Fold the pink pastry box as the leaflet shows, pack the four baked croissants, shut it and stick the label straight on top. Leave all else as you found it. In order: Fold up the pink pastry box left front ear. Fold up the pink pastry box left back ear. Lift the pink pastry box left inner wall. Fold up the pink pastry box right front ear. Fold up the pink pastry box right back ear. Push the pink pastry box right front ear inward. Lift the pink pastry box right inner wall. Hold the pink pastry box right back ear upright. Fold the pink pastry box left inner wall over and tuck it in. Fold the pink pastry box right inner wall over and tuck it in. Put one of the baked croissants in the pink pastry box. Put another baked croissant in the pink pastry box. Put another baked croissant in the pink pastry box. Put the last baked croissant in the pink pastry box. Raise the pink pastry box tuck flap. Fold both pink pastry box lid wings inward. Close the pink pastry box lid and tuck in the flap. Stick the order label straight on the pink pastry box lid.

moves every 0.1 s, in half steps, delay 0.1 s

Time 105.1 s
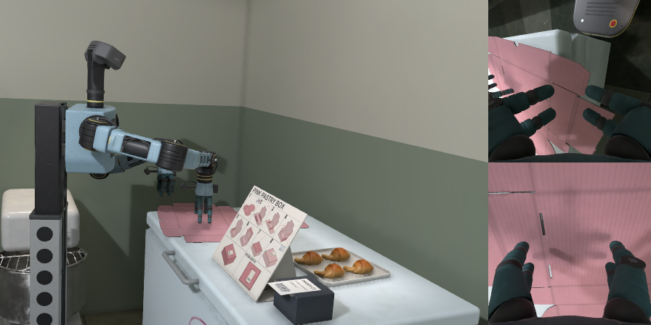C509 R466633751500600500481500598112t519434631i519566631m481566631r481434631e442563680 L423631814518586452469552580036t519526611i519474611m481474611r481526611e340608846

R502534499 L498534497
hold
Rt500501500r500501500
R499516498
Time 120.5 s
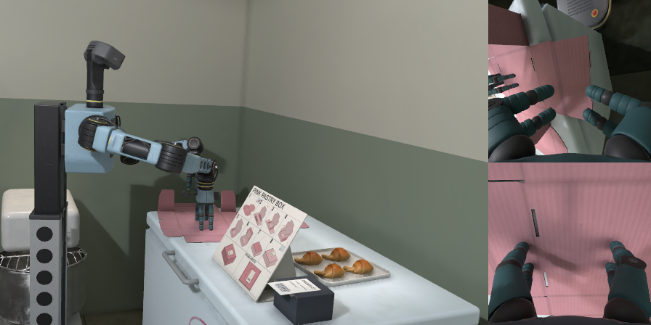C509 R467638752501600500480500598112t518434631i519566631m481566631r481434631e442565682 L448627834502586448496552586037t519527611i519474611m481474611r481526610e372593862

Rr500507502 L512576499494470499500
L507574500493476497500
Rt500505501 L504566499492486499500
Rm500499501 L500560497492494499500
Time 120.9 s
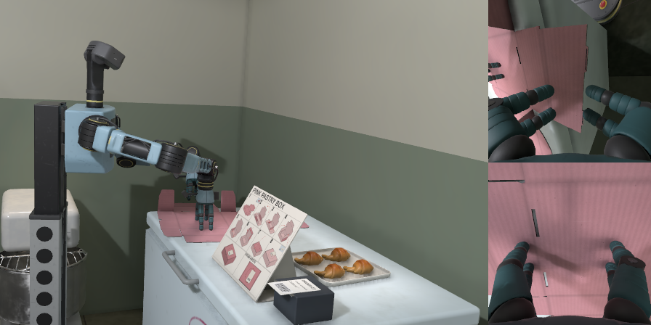C509 R467638752500600500480500598112t518434631i519566631m481566631r481434631e442565682 L450639834510584447484554582037t519527611i519474611m481474611r481526610e369596860

Ri500496501r500506502 L502542496
L501526492
Rt500504502m500498501 L505510479499500498500
Ri500496502 L507502468
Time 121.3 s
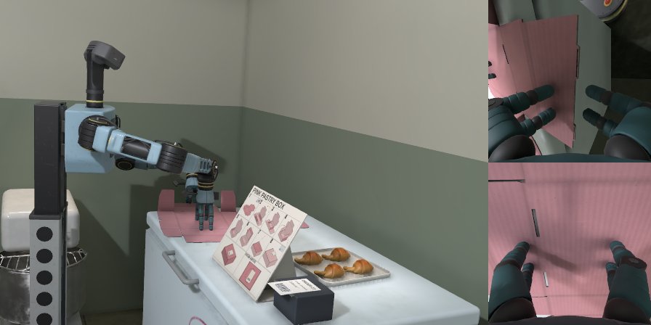C509 R467638751501600500479500598112t518434631i519566631m481566631r481434631e442565682 L450645834511582444483557580037t519527611i519474611m481474611r481526610e368598858

L508498460
L510494459503500500500
L507472465508500501500
L506446474515500504500
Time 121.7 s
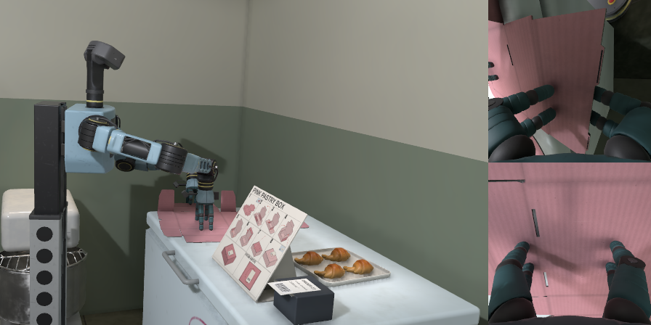C509 R467638751501600500479500598112t519434631i519566631m481566631r481434631e442565682 L452645828512582444483557580037t519527611i519474611m481474611r481526610e369600856

L505426477521500505500
L507420473523500505500
L509420461523500505500
L512420447523500505500
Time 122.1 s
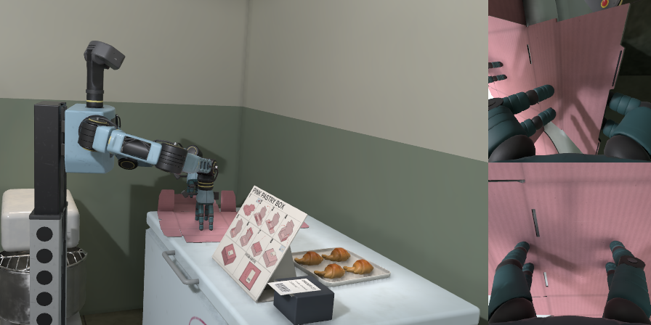C509 R467638752500600500479500598112t519434631i519566631m481566631r481434631e442565682 L453633823510589456481545587037t519527611i519474611m481474611r481527611e373597858

L515418432518500504500
L517416421
L521422409
Rt500504501 L523432398t500499499e571484469
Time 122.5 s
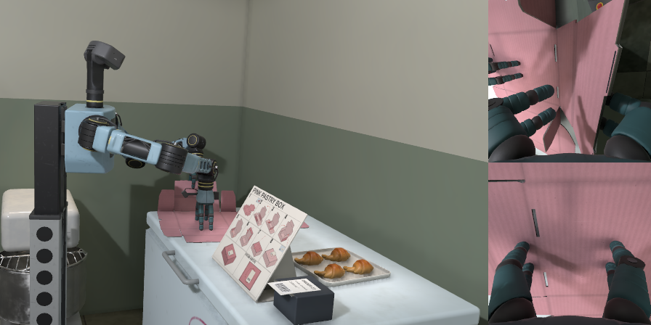C509 R467638752500600500479500598112t519434631i519566631m481566631r481434631e442565682 L455621813508593463480538590037t519527611i519474611m481474611r481527611e380595856

L524450389e571484461
L525466384
Ri500496501 L525486381490500497500
L524500386482500496500
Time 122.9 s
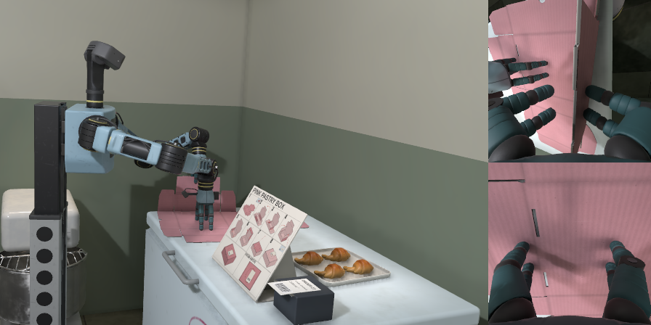C509 R467638751500600500479500598112t519434631i519566631m481566631r481434631e442565681 L459613796508593463480538591036t519526611i519474611m481474611r481527611e392593850

L518506418482500496500
L509500457
L501476492
L499450508
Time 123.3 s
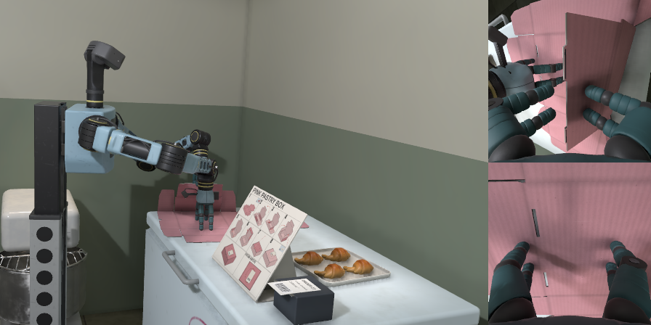C509 R467638751501600500479500598112t519434631i519566631m481566631r481434631e442565682 L461613783509589456481545587036t519526610i519474611m481474611r481527611e396595843

Rr500505503 L497428517
Ri500496502 L496424518t500501501e521458522
Rm500497500 L497444512e516462523
Rt500503502 L497470507
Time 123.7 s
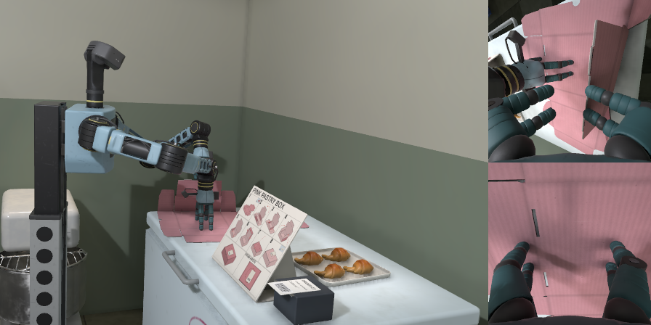C509 R467638752501600500479500598112t519434631i519566631m481566631r481434632e442565682 L461601785510589456481545587037t519527611i519474611m481474611r481526611e399589845

Rr500506502 L500490503
hold
Rm500498501r500506501
hold
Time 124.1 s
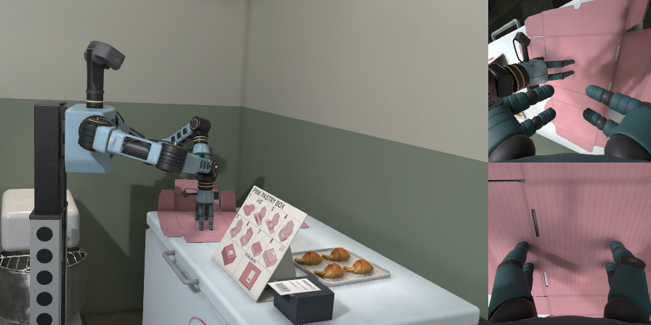C509 R467638752501600500479500598112t519434631i519566631m481566630r481434632e442565682 L460600786510589456481545587037t519527611i519474611m481474611r481526611e399588846

R498506497t500513500i500487500m500486501r500514500 L500502497506500501500t500511510i500487513m500487513r500513513
R498488497i500488500r500512500 L500504490514500502500t500521519i500478520m500478520r500522520e517476500
R498470497i500488500r500512500 L498506484522500504500t500535518i500464518m500464518r500536518e527460500
R498454497t500511500i500488500m500488500r500512500 L498506480526500506500t500529510i500474511m500474511r500526511e533450498
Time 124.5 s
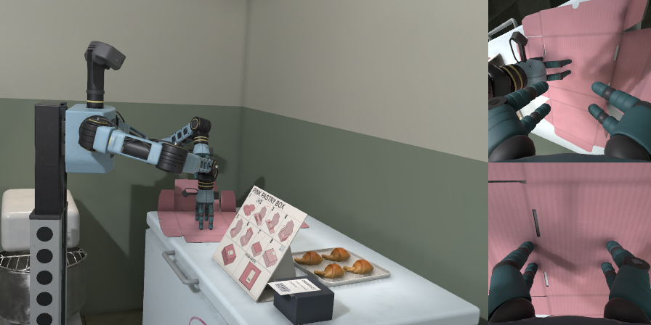C509 R467638751500600500479500598098t519444632i519558631m481556631r481443631e442565681 L461600785509591459481542589066t519542625i519459625m481459625r481541625e400587846

R491446491504502499500t500511500i500488500m500489499r500511500 L494506477529500506500e537448493
R484448482507502500500t500511496i500488496m500489494r500512495 L492508479529500506500i500491500m500491500r500509500e538448488
R479460471511504502500t500511489i500488490m500488488r500511489 L493508480529500506500e537450483
R475474459515504504500t500516482i500485484m500483482r500516483 L495508479529500506500e536450479
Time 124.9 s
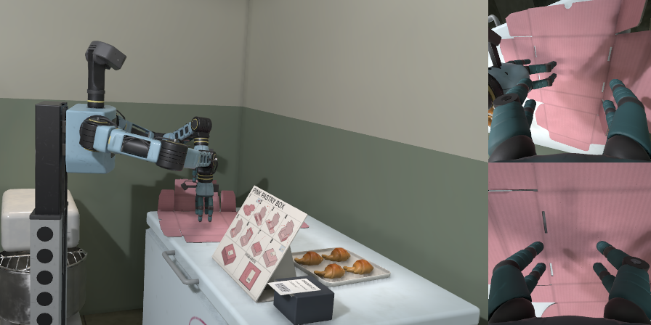C509 R466629750500600503480498598071t519457630i519544630m481543629r481456630e442562678 L460602782506597475480526594111t519566631i519436632m481436632r481563632e406579845

R473486453518506504500t500514484i500485484m500486485r500515484 L498510480529500506500e536450474
R471492449520506503500t500509490i500489489m500491491r500510490 L496512478529500506500e535452470
R469496451520506503500t500505498i500489495m500490496r500511496 L496524481526500506500e527462473
R468496452520506503500t500502498i500497497m500498497r500502497 L496544484522500504500
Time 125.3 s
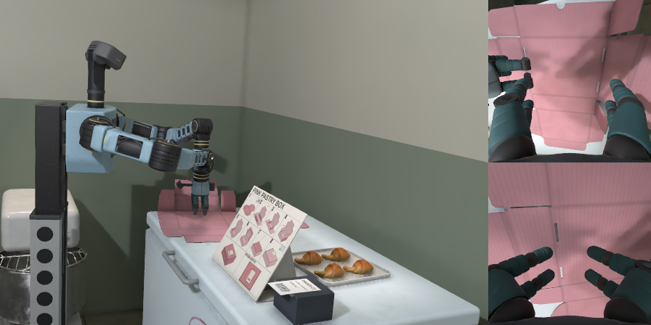C509 R462627743499599513483487598040t519472612i519529614m481528613r481471614e438561666 L460604779502600491479509597111t519566631i519434631m481434631r481566631e412571842

R468496452520506503500t500505498i500493497m500493497r500507497 L496562491517500503500
R468496452520506503500t500510494i500487493m500487493r500513492 L497576495
R468496452518506502500t500501499i500499499m500498499r500502499 L496582498
R471496452517506503500t500496500i500505500m500505500r500495500 L497584500
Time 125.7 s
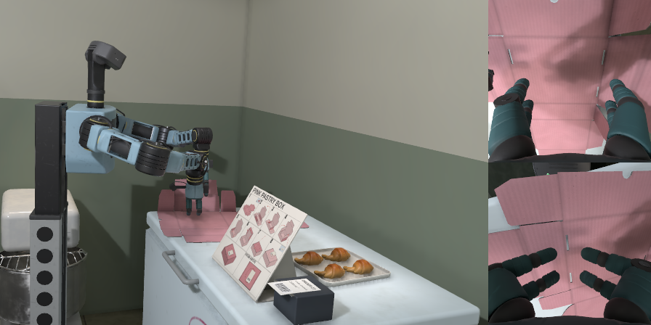C509 R457626735498597524487476596023t519479609i519519610m481519609r481481609e430561653 L460614777500600500479500598111t519566631i519434631m481434631r481566631e414570838

R471496452517506503500t500493502m500509502 L497584500
R471496452520506503500t500496501r500494501 L497582502
R469496451520506503500m500503501 L497578502
R468496452520506503500 L497572502
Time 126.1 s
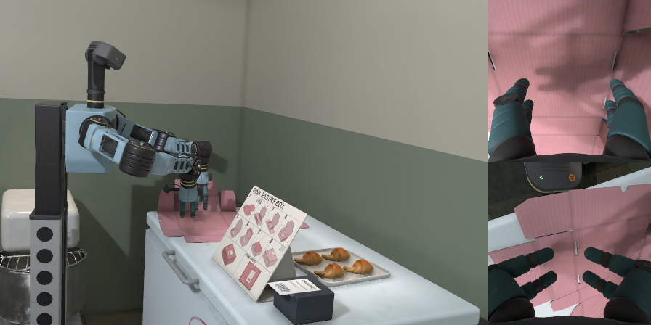C509 R452626726498593535491465593036t519474611i519526611m481526610r481474610e418560640 L460629777500600500479500598111t519566631i519434631m481434631r481566631e412577837

R468496452520506503500 L497560500
R469496453520506503500 L498546501
R469496453520506503500 L498534501
R469496453518506504500 L497526502
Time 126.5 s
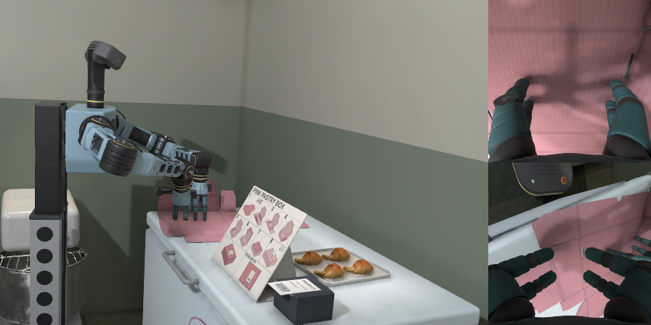C509 R448625719498590545494455589036t519474611i519526611m481526611r481474611e408558634 L460637777500600500479500598111t519566631i519434631m481434631r481566631e411580836

R475496461514504502500 L497518502
R484498474508502501500 L497518502
hold
hold
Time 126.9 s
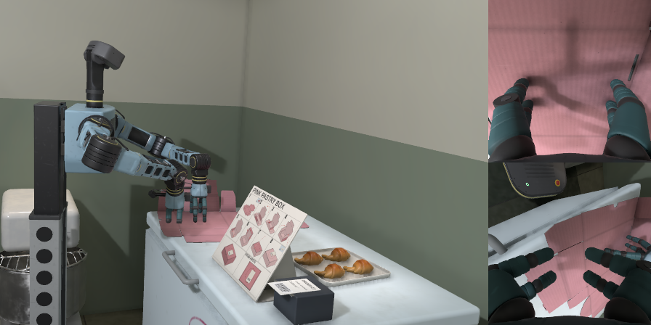C509 R444624713499586551497449586037t519474611i519526611m481526611r481474611e398555629 L460638777501600500479500598111t518567631i519433631m481433631r481567631e410581836

hold
Lm500501500
Li500501500
Lt500498501r500498501
R501498504
Li500501501
R499500506 Lm500501501
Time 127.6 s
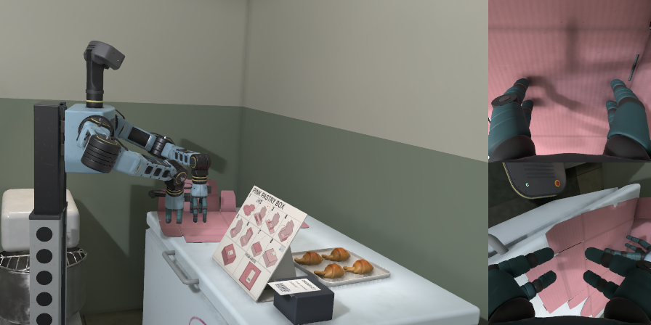C509 R444624713499586552497448586037t519474611i519526611m481526611r481474611e398555629 L460638777500600500479500598111t519567631i519434631m481434631r481567631e410581836

hold
R500500503 Lt500497501i500502501r500497502
hold
hold
R501544504
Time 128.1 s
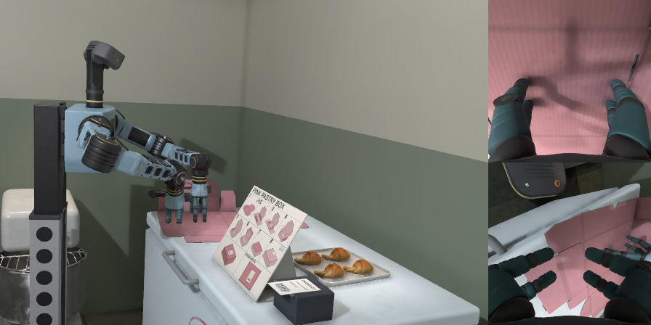C509 R444624713499586551497448586037t519474611i519526611m481526611r481474611e398556629 L460638777501600500479500598111t519567631i519433631m481434631r481567631e410581836

R501584504
R501594504
R500572503500500500500 Lm500502501r500497501
R498540501 Lr500496501
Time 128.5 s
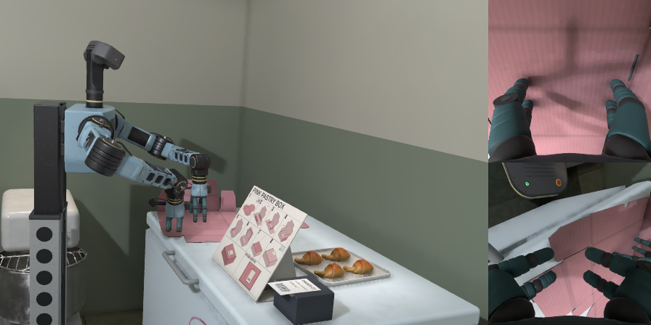C509 R444634714498586552497448586037t519474611i519526611m481526611r481474611e401558630 L460638777501600500479500598111t519566631i519433631m481434631r481567631e410581836

R498518504
R497506512 Lt500497502
R496500522 Li500503501r500496501
R495500521
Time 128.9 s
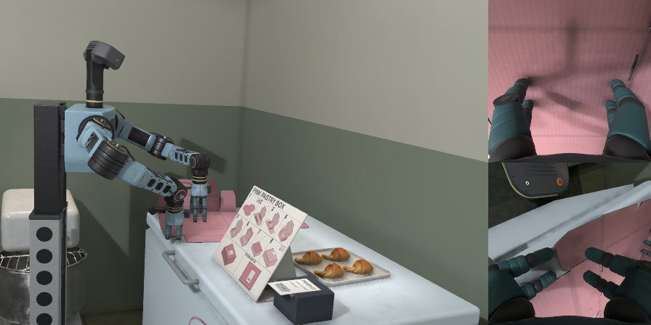C509 R444639714498586552497448585037t519474611i519526611m481526611r481474611e403560631 L460638777501600500479500598111t519567631i519433631m481433631r481566631e410581836

R498498514500500503500
R501494509498500518500 Lt500496501
R503490508500500537500
R504488509497498551500e551512530
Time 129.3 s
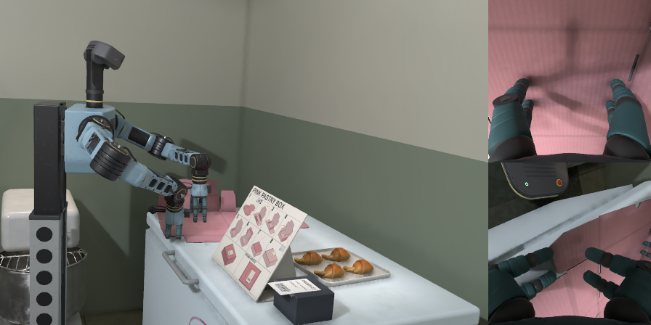C509 R444639716496586551498449586037t519473611i519526611m481526611r481474611e404561632 L460638777501600500479500598111t518567631i519434631m481434631r481567631e410581836

R504488509498498558500t500501499e558514537
R504490512497496561500
R502492513497494561500 Lr500495502
R500492514496488560500 Lt500495502
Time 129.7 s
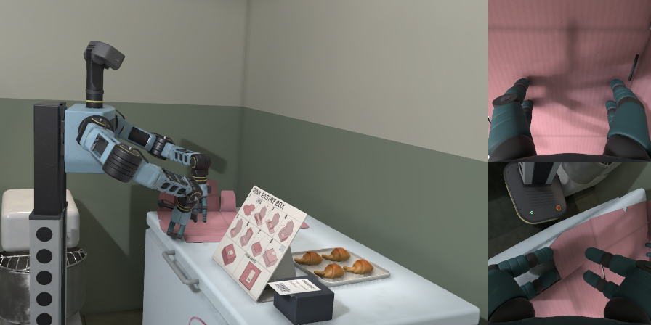C509 R444638716470582550512452587037t519473611i519526611m481526611r481474611e413563637 L460638777501600500479500598111t518567631i519434631m481434631r481567631e410581836

R499492516496482552500 Lm500502500
R496492515495476538500
R493494515498468521500
R490496514499458508500 Li500503502m500503501
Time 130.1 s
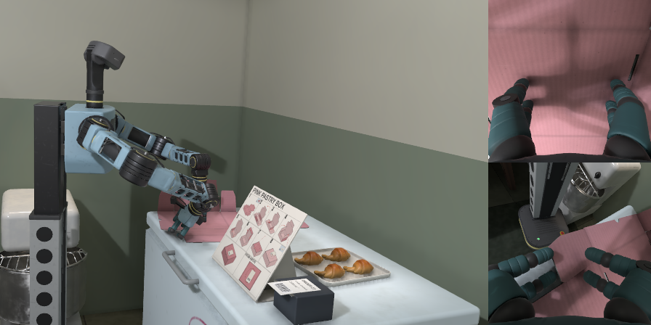C509 R443636717443570544518459589037t519473611i519526611m481526611r481474611e423568646 L460638777501600500479500598111t518567631i519434631m481434631r481566631e410581836

R487498512501448502500t500501499
R485500510500440500500
R485500510500436500500e542500561
R485500510500436500500t500501499e540498562
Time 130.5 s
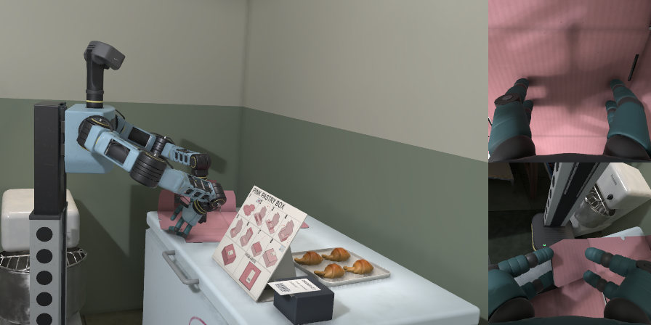C509 R441636718431568527495459591037t519473611i519526611m481526611r481474611e429570654 L460638777500600500479500598111t518566631i519433631m481434630r481566631e410581836

R486498508502438496500e533494553 Lt501495502
R482488498514452482500e503490500 Lm500503502r500495503
R481478491528468467500e475474449 Li500504501
R483472493541484454500e451470415
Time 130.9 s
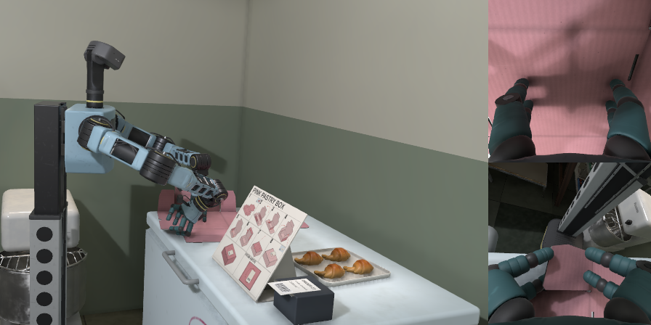C509 R439636718428569503464458583037t519473611i519526611m481526611r481474611e434569662 L460638777500600500479500598111t519566631i519433631m481434631r481566631e410581836

R488474501543494447500e439470408
R496476518536508444500e440472420 Lt500495501
R499478533528522446500t500499501 Lr500494501
R498472548518538453500
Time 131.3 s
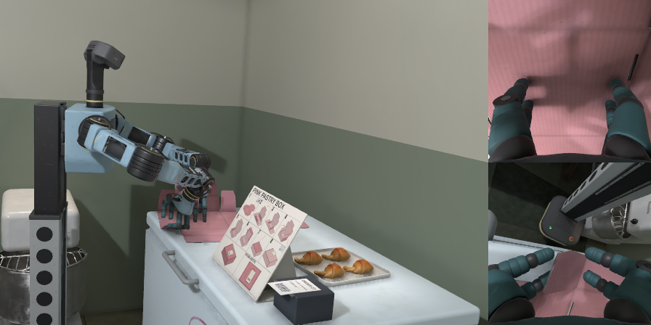C509 R437632718449585516447454571036t519474610i519526611m481526611r481473611e425564648 L460638777501600500479500598111t519566631i519434631m481434631r481566632e410581836

R496466560512550465500
R494462573505558479500 Lt500496502i500505502
R492464585504560492500
R490474593506550505500 Lm500504501
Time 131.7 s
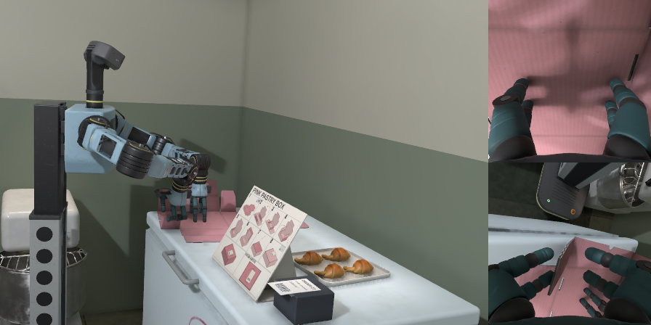C509 R437627727476592532455461580037t519473611i519526611m481526611r481473611e420561642 L460638777501600500479500598111t519566631i519433631m481433631r481566631e410581836

R489488594512538513500
R487514588521522522500 Lr500495502
R487538578526512526500 Lm500504502
R489560557525506521500e513538528
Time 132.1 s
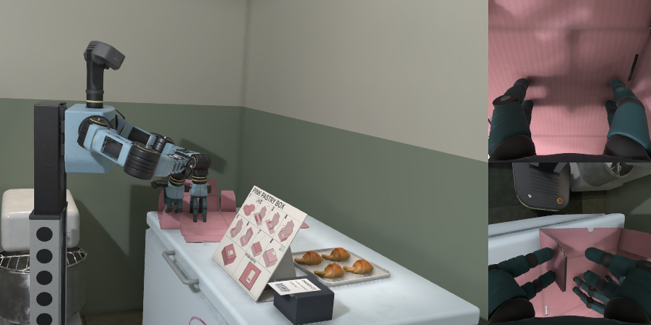C509 R435625744479588543479453586037t519473611i519526611m481526611r481474611e426566649 L460638777500600500479500598111t519566631i519433631m481434631r481566631e410581836

R493570535e505536521 Li500506502
R496556515509502506500
R498526504
R500468497500502497500r500499501 Lm500505501
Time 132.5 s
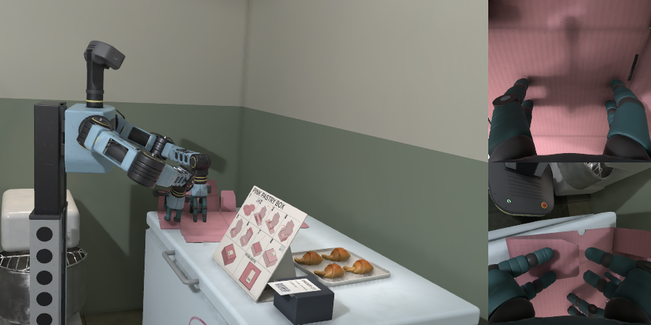C509 R434634750473582551485444581037t519473611i519526611m481526611r481474610e427570652 L460638777501600500479500598111t519566631i519434631m481433631r481566631e410581836

R503414493499504491500
R507378493493508483500 Lt499495502r500494503
R517372493488510477500
R552402483485510479500
